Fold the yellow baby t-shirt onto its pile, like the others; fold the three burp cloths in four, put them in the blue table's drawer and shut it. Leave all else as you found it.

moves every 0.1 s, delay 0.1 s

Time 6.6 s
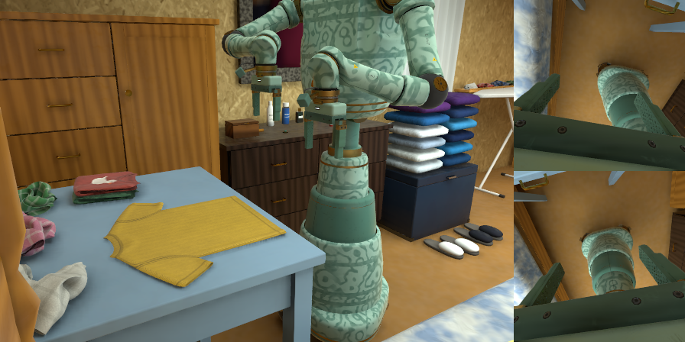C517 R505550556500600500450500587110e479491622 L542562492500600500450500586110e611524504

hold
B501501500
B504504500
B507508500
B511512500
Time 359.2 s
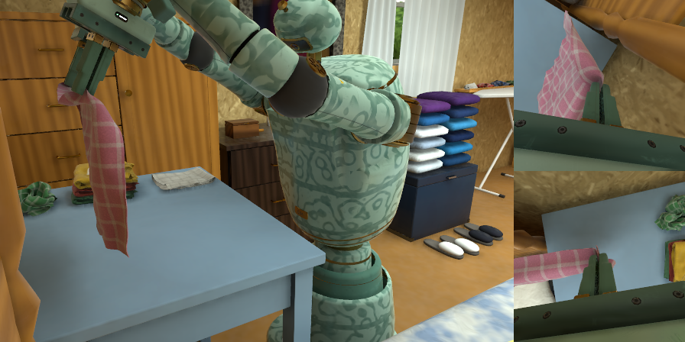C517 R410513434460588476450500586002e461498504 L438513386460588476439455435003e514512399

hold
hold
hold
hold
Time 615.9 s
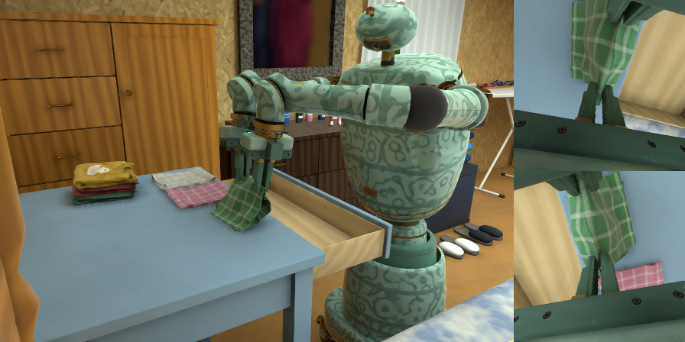C517 R489573478493599486413487452007e499530556 L501573456484599501587513548010e577524431

R514479501497499505500 L515479502497499505500
R518481501497499505500 L519481502498499505500
R521484502497499505500 L521484502498499504500
R523490502498499505500 L524490502498499504500
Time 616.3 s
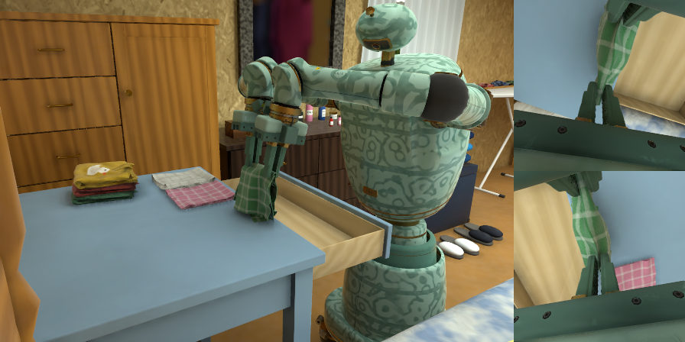C517 R495566478486597483415479452007e499526558 L507565457477597497585521548010e583520427

R524496503498499504500 L525497502498500504500
R526502503498500504500 L527503503498500504500
R526506504498500503500 L527506503498500503500
R522508503498500503500 L522508503498500503500
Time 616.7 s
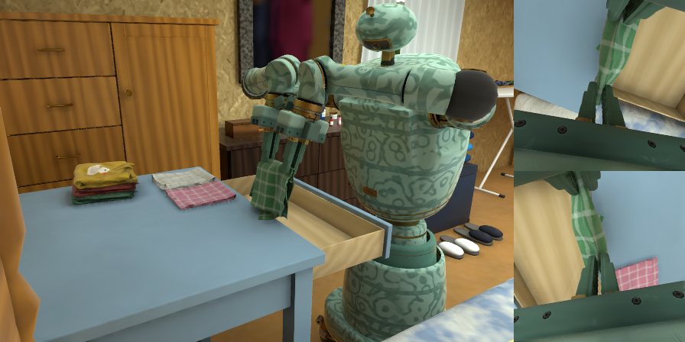C517 R505565479480596479417472452007e498523559 L518565458471595494583528548010e592518422

R516510503498500503500 L515510503498500502500
R511515502 L510516502499500502500
R507520502499500501500 L507520502499500501500
R504523501 L505523501499500501500
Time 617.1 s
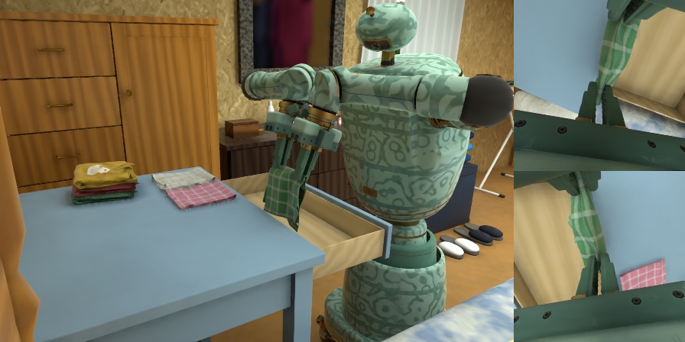C517 R512571480476594477418468453007e498526559 L524571459468594491582533548010e598522418

R503523501499500501500 L503523501
R502520501 L502520500500500501500
R501515501500500501500 L501515501
R500508500500500501500 L501508501
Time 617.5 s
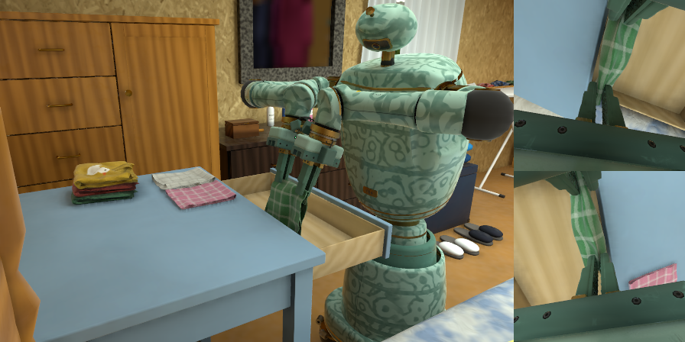C517 R512580480475594476418466453007e498531559 L525580459467594491581534547010e598527418

hold
hold
hold
hold
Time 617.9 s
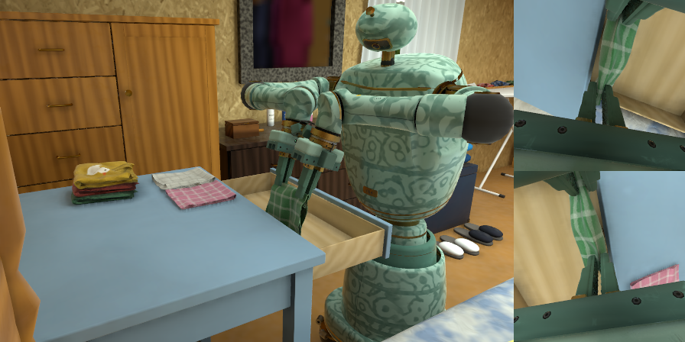C517 R512580480475594476419466453007e498532559 L525580459467594491581534547010e598527418

hold
R500499500 L500499500499500501500
hold
hold
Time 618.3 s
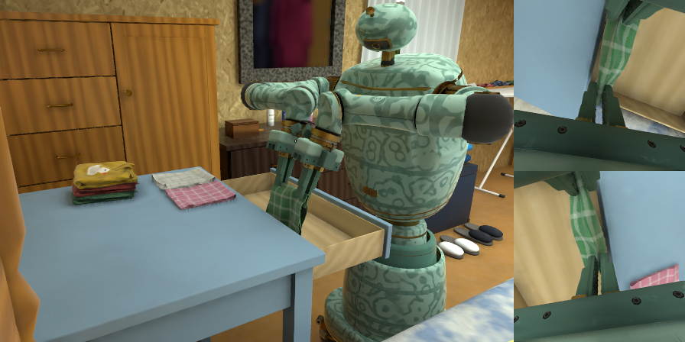C517 R512580480475594476419466453007e498532559 L525580459466593490581535547010e598527418

hold
hold
hold
hold
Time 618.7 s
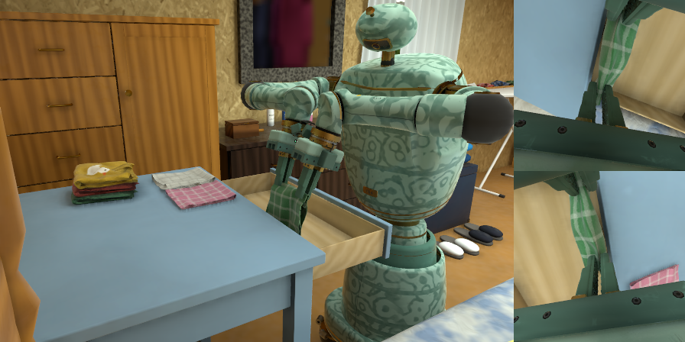C517 R512580480475594476419466453007e498532559 L525580459466593490581535547010e598527418

hold
hold
hold
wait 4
R500503500 L500503500
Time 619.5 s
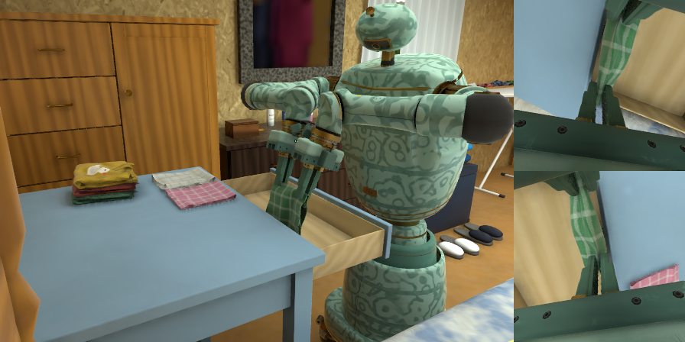C517 R512580480475594476419466453007e498532559 L525580459466593490581535547010e598527418

R500507499499500500500 L499508499501501500500
R501512500499500499500 L500512500501501499500
R502514501500500498500 L502514501501500498500
R506514504501500498500 L506514504501500498500
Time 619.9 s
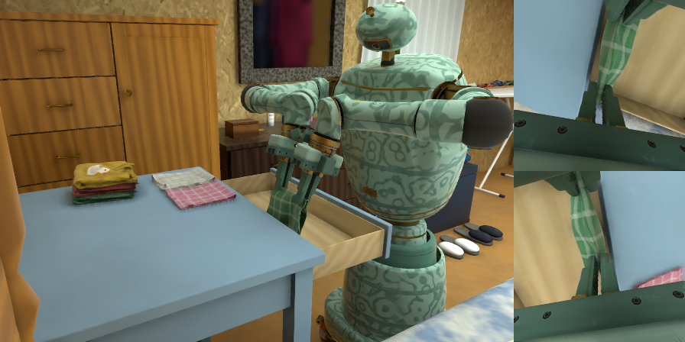C517 R512585480476594476418467453007e497535559 L524585459467594491582533547010e598530417

R510514506501500498500 L510515506502500498500
R512514507501500498500 L513514507502500498500
R513514508502500497500 L513514507502500497500
R513513508502500497500 L513514507501500497500
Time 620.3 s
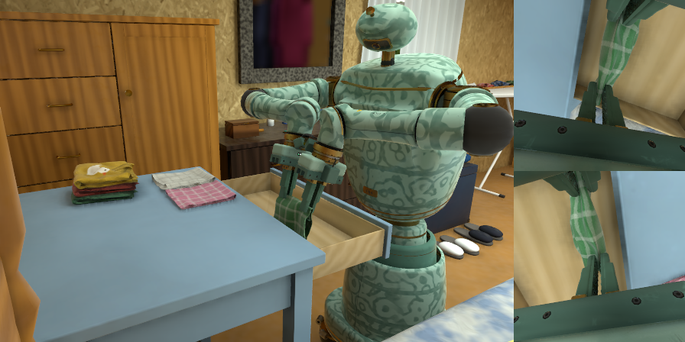C517 R517591482479595478417471452007e497538560 L529591461470595494583529548010e599533417

R513513507502500497500 L512513507501500497500
R512513507502500497500 L512513507502500497500
R512513507502500497500 L512513507502500496500
R511513507501500497500 L512513507502500496500
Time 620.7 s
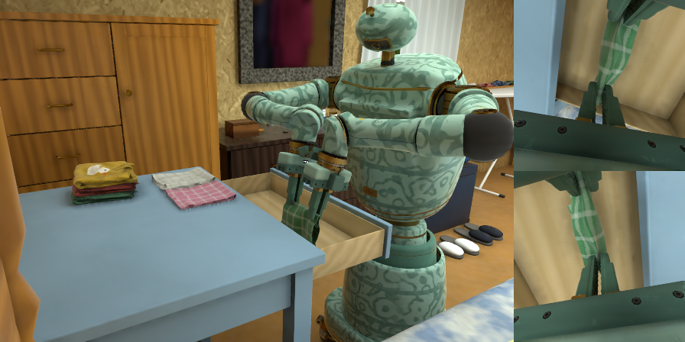C517 R522597485483597480416476452007e498541560 L534597464475597496584524548010e599536417

R511513507501500497500 L512513507502500497500
R512514507502500497500 L512514507502500497500
R512513506502500497500 L512513506502500497500
R512513506502500496500 L512513506502500497500
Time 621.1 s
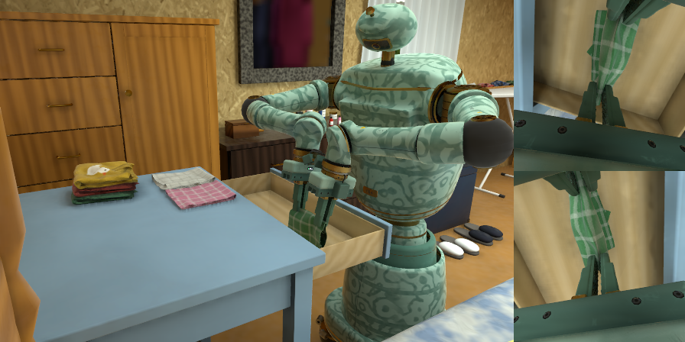C517 R526602488487598482415480451007e498544560 L538603467479598499585519549010e600539417

R512513507502500496500 L512513507502500497500
R512513507502500497500 L512513507502500496500
R512513507502500497500 L512512507502500496500e499503501
R512513507502500496500 L513513507502500496500
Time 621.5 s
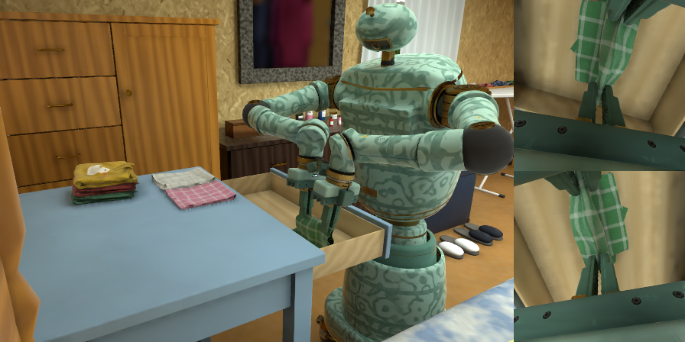C517 R530607490492599485414485451007e499547560 L543608469484599501586514550010e600541417

R512512507502500496500 L512513508502500497500
R512512507502500496500 L513513507502500497500
R513512507502500497500 L513512507502500496500
R513512508502500497500e503513502 L513511507502500496500
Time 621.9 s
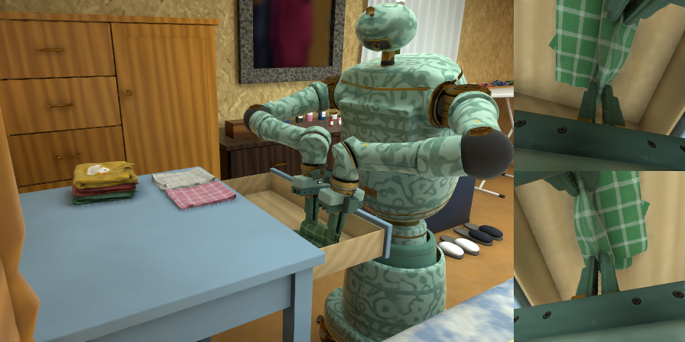C517 R536614493498599488414492450007e499552561 L548614472489599504586507550010e601544417

R513511508502500496500 L513511508502500496500
R512509508502500496500 L513510507502500497500
R512508507502500497500 L512508507502500497500
R510506505502500498500 L510505505
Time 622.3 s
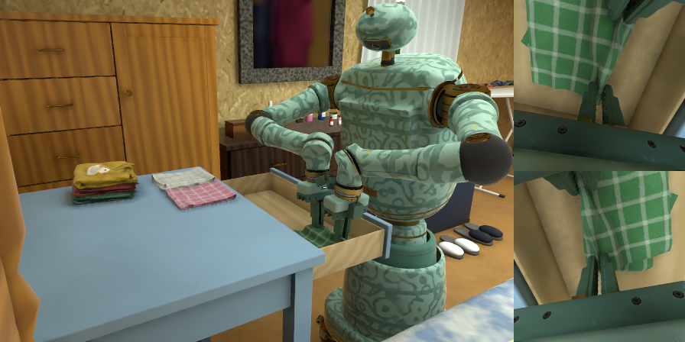C517 R540618496502600491413497450007e500556561 L553618475493600507587502550010e601546417

R507504504501500498500 L507504504501501498500
L504502502
R501501501 L501501501500500499500
hold
